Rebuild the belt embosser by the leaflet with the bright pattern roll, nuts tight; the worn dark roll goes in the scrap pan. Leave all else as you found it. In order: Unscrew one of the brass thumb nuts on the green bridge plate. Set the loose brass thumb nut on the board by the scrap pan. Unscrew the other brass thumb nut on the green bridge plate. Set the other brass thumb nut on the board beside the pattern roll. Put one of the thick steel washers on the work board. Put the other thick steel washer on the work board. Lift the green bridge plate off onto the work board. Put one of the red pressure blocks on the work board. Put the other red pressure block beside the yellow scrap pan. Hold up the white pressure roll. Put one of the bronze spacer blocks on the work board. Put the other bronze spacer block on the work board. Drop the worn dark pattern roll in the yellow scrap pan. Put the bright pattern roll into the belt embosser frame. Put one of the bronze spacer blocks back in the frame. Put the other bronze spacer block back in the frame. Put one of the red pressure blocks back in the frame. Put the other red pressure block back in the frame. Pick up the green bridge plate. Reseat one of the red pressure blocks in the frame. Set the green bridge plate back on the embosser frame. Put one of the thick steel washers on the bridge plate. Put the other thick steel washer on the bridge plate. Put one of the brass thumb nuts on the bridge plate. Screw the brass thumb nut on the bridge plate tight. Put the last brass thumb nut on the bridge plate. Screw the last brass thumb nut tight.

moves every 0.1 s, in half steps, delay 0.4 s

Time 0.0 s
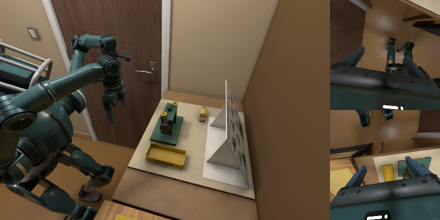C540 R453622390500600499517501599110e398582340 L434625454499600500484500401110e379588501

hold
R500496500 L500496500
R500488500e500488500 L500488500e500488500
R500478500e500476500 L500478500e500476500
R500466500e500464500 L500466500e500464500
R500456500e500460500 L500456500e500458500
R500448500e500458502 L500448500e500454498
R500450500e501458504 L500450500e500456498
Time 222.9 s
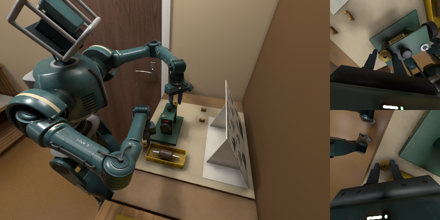C540 R478676393499600500590501543031e470614318 L515643433499600500415499447042e486593502

R539426531500404500500 L496480534500406500500
R542422535500394500500 L498490536500394500500
R544420535500388500500 L495496538500386500500e478494530
R544422535500388500500 L495496538500386500500e476488529
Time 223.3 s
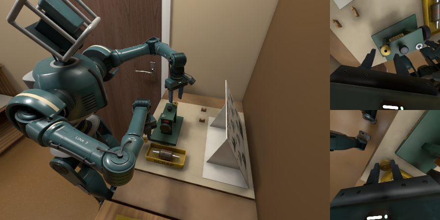C540 R481665395500600500576500565031e472607320 L515634436500600500431500428060e484588504

R544422535500388498500 L495496540498384500500
R542422535502388498500 L495498538498386500500
R542422535502388500500 L495498538500386500500
R542426533500392500500 L497496538500384500500
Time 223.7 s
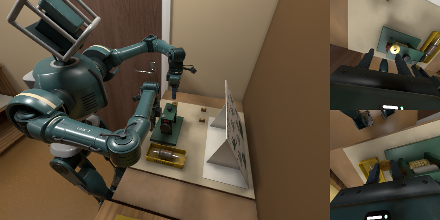C540 R490648403499600499507501600031e476597328 L514633443500600500504500400060e480587510

R531454526500420498500 L497496538500386500500e475494525
R518486516500452498500 L495496540500386500500e473494527
R509502507500476500500 L495496538500384500500e475496523
R504502502500490500500 L495496538498384500500e475498521
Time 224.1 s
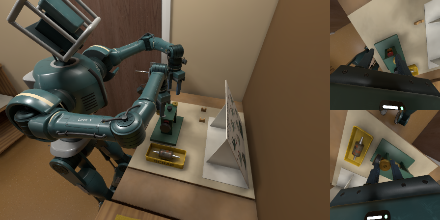C540 R498632410499600500433500574031e478589338 L513632451501600500577499436060e475587516

L497498538498386500500
L495496538500386500500
R500498500500500500500 L495496538500386502500
L495496538500386500500
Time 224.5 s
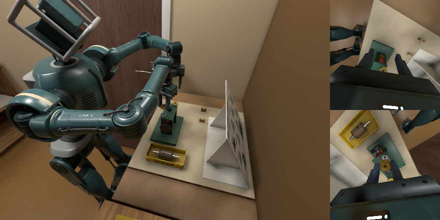C540 R501630413500600500418500557031e478588341 L513631460501600500599499515060e469586521

R500500500 L497498540500386500500
L495496538500390500500e476496515
L496496530500412500500
L498498520500438500500
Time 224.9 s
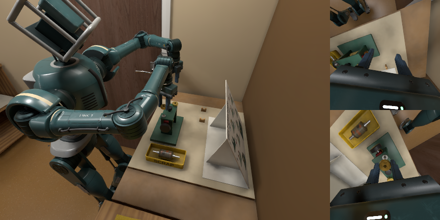C540 R501630412500600500417500556031e478588341 L512631468500600500556500583060e464587525

L499500510500468500500
hold
hold
hold
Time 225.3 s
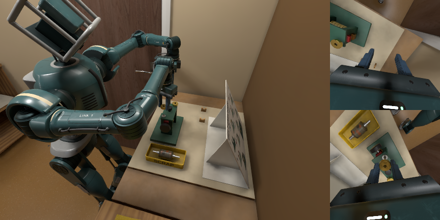C540 R501630412500600500417500556031e478588341 L511630474500600500494500600060e460587528

R500534500
R500562500
R498558500
R500530500
R500512500
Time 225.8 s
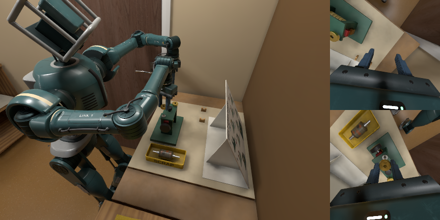C540 R501630413500600500417500556031e478590341 L511630475500600500490500599060e460587528

hold
hold
R500504500500548500500
R500504500500596500500
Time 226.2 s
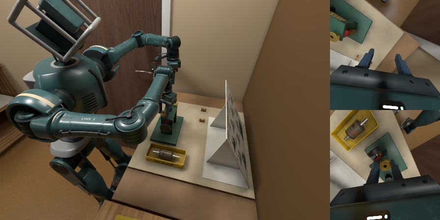C540 R501640413500600500417500557031e478594340 L511630474500600500490500599060e460587528

R500504500500620500500
R500504500500622500500
R500504500500624500500
R500504500500622500500
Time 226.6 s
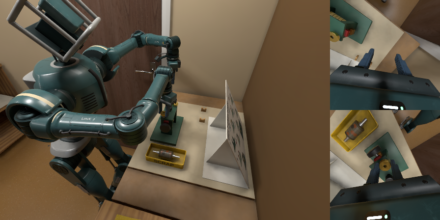C540 R501640413500600500432500574031e478594340 L511630474500600500490500599060e460587528

R500504500500622500500
R500504500500622500500
R500504500500624500500
R500504500500622500500
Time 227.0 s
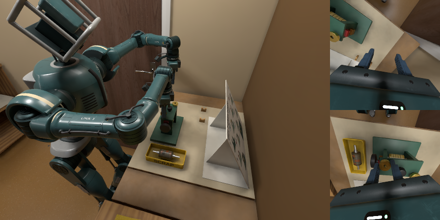C540 R501640413500600500514500599031e478593340 L511630474500600500490500599060e460587528

R500504500502622500500
R500504500502622500500
R500504500500622502500
R500504500500622502500
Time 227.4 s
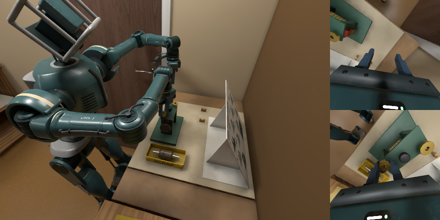C540 R501640413500600500585500553031e478592340 L511630474500600500490500599060e460587528

R500504500500622500500
R500504500500622500500
R500504500500622502500
R500504500500622502500
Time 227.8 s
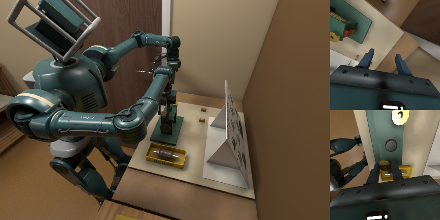C540 R501640413500600500595500468031e478591340 L511630474500600500490500599060e460587528

R500504500500622500500
R500504500500622500500
R500504500500622502500
R500504500500622502500
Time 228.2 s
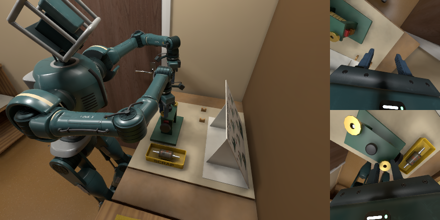C540 R501640413500600500535500406031e478590340 L511630474500600500490500599060e460587528

R500504500500622500500
R500502500500622500500
R500500500500624500500
R500496500500614500500
